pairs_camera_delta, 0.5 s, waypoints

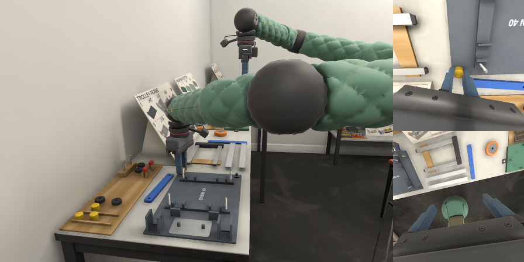R 190 -207 1057, 4 96 29, 19 -29 94, 110. L -52 130 938, 3 96 29, -43 27 -86, 21. Base. Camera 1218, -3 -96 -29

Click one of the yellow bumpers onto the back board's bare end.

R: position x=+0 y=+0 z=+0 | L: position x=+1 y=-4 z=-1 rotation rx=+0.4 ry=+0.1 rz=-0.1 grip=-21 | base forward=+0 left=+0 turn_left=+0.0
